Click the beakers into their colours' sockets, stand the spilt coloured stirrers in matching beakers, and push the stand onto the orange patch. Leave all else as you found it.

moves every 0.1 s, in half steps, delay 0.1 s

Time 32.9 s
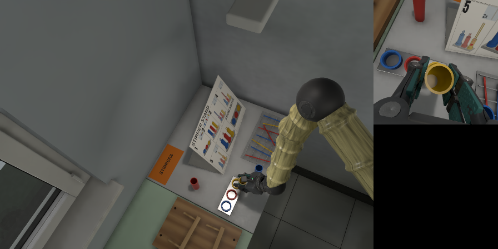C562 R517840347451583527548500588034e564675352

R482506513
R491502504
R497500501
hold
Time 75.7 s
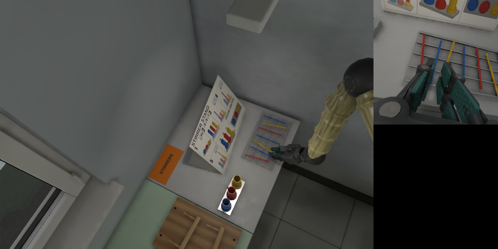C562 R562847381446577535554500584015e601683371

hold
R500498500
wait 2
R501498498
hold
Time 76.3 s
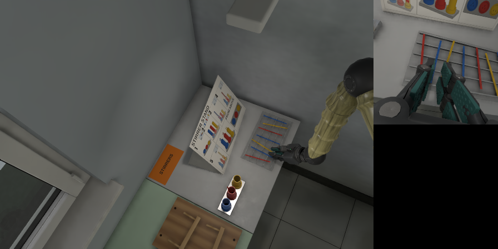C562 R562847381446577535554500584015e602683371

hold
R496504503
R491510504
R485522508
R481530510
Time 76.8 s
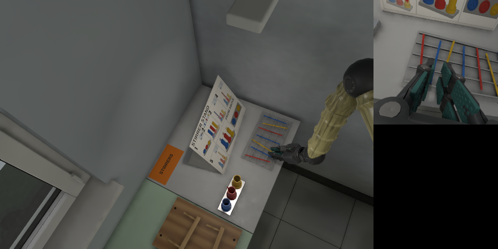C562 R561849382446577535554500584015e600686371

R486534509
R491532504
R497524501
R501516498
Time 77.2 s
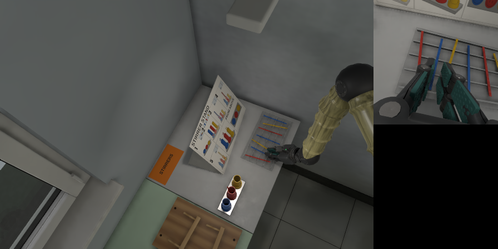C562 R558855384446577535554500584015e598691372

hold
R498502499
hold
hold
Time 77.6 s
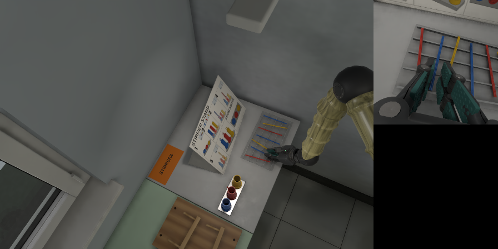C562 R558858384446577535554500584015e598693372

R501498498502500501485
hold
hold
hold
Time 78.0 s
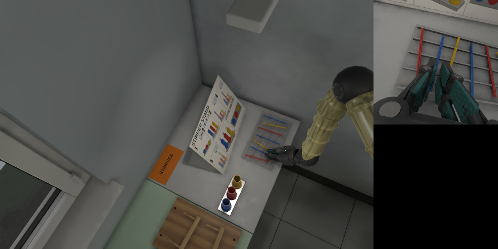C562 R558858384446576535554500584005e597694372

R498498499
R498492499
R500486500
R501476498
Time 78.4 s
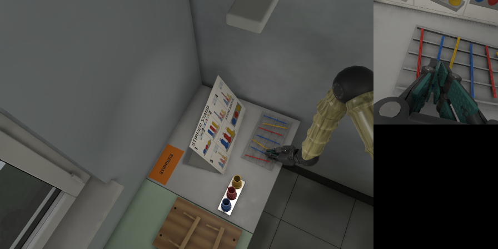C562 R558857384445576535554500584005e598692372

R501468498
R499472497
R498482499
R498490499
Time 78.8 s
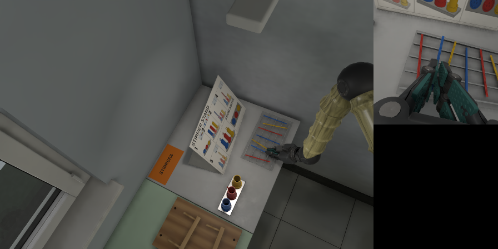C562 R558852384446576535554500584005e599688371

R500496500
hold
hold
R498494495496504500500
